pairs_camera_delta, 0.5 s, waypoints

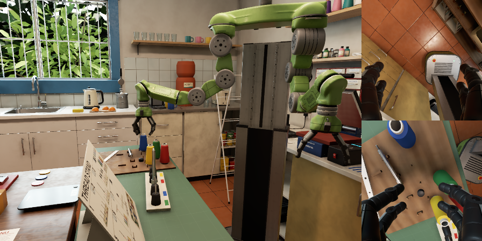R -210 68 1396, 0 99 17, 99 2 -12, 58, tips 18 -37 147, 18 37 147, -18 37 147, -18 -37 146. L 497 126 852, -1 98 18, -88 -9 47, 126, tips 18 74 147, 18 -74 147, -18 -74 147, -18 74 147. Base. Camera 484, 1 -98 -18

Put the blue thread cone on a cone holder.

R: position x=-28 y=-11 z=+105 rotation rx=+0.8 ry=+3.7 rz=+1.0 grip=+1 thumb thumb_x=+0 thumb_y=-1 thumb_z=+0 index index_x=+0 index_y=+1 index_z=+0 middle middle_x=+0 middle_y=+0 middle_z=+0 ring ring_x=+0 ring_y=+1 ring_z=+0 | L: position x=+0 y=+0 z=+0 | base forward=+1 left=-1 turn_left=+0.0
